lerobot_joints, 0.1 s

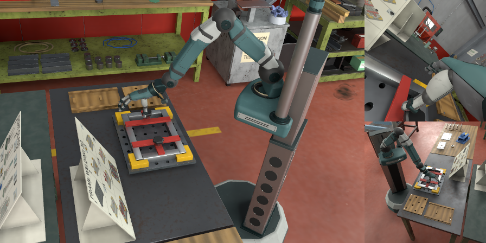R joints -33 42 110 -24 0, 569 349 116, 21 14 -97, 81 53 25, 96, tips 29 -10 122, 24 106 124, 7 106 125. Torso joints 695. Base. Camera -225 1548 1196, 32 -72 -61, -87 -47 10
{"j1.pos": -33.0, "j2.pos": 42.2, "j3.pos": 110.0, "j4.pos": -23.9, "j5.pos": -0.2, "grip.pos": 100, "thumb_x.pos": 29.2, "thumb_y.pos": -10.4, "thumb_z.pos": 122.2, "index_x.pos": 23.7, "index_y.pos": 105.8, "index_z.pos": 124.2, "middle_x.pos": 6.9, "middle_y.pos": 105.7, "middle_z.pos": 125.0, "t1.pos": 695.5, "forward.pos": 0.0, "left.pos": 0.0, "turn_left.pos": 0.0}

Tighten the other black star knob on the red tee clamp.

{"j1.pos": -31.2, "j2.pos": 43.1, "j3.pos": 108.5, "j4.pos": -23.8, "j5.pos": 0.1, "grip.pos": 100, "thumb_x.pos": 28.7, "thumb_y.pos": -5.9, "thumb_z.pos": 123.5, "index_x.pos": 24.3, "index_y.pos": 105.9, "index_z.pos": 123.7, "middle_x.pos": 6.8, "middle_y.pos": 105.4, "middle_z.pos": 124.6, "t1.pos": 695.5, "forward.pos": -0.2, "left.pos": 0.0, "turn_left.pos": 0.0}
